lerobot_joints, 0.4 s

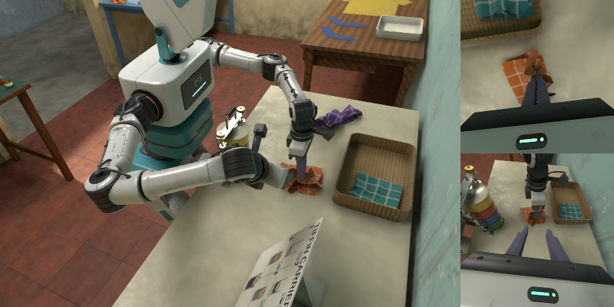R joints 100 65 -86 88 -50 77 -54, 506 -237 229, 14 69 -71, 98 -20 0, 49. L joints 89 -4 -86 57 83 -91 60, 538 -56 63, 8 0 -100, -3 -100 0, 3. Torso joints 288. Base. Camera 661 -837 855, -33 67 -66, 92 39 -6
{"right_j1.pos": 100.2, "right_j2.pos": 65.2, "right_j3.pos": -85.6, "right_j4.pos": 88.4, "right_j5.pos": -49.9, "right_j6.pos": 76.8, "right_j7.pos": -54.3, "right_grip.pos": 38, "left_j1.pos": 88.8, "left_j2.pos": -4.4, "left_j3.pos": -86.0, "left_j4.pos": 57.2, "left_j5.pos": 82.9, "left_j6.pos": -90.7, "left_j7.pos": 59.8, "left_grip.pos": 3, "t1.pos": 287.7, "forward.pos": 0.0, "left.pos": 0.0, "turn_left.pos": 0.0}

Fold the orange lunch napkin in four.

{"right_j1.pos": 100.2, "right_j2.pos": 65.2, "right_j3.pos": -85.6, "right_j4.pos": 88.4, "right_j5.pos": -49.9, "right_j6.pos": 76.8, "right_j7.pos": -54.2, "right_grip.pos": 38, "left_j1.pos": 87.0, "left_j2.pos": -5.4, "left_j3.pos": -86.6, "left_j4.pos": 55.4, "left_j5.pos": 82.0, "left_j6.pos": -89.8, "left_j7.pos": 62.5, "left_grip.pos": 5, "t1.pos": 287.7, "forward.pos": 0.0, "left.pos": 0.0, "turn_left.pos": 0.0}
